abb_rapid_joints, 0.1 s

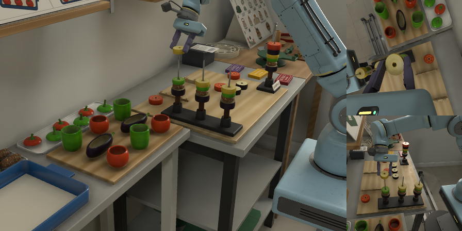R joints -8 34 -33 85 24 100 32, 613 -5 252, 10 60 -79, 99 -17 -1, 40. Torso joints 464. Camera -20 1098 636, 45 -78 -45, -86 -51 2
MoveAbsJ [-8.2,33.6,-33.2,84.9,24.2,99.6,31.7], vmax, fine, tool0;
g_MoveTo 39.9;
Set_torso [464.3];

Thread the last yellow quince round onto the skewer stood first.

MoveAbsJ [-8.4,34.7,-33.0,87.1,26.4,96.8,30.7], vmax, fine, tool0;
g_MoveTo 38.5;
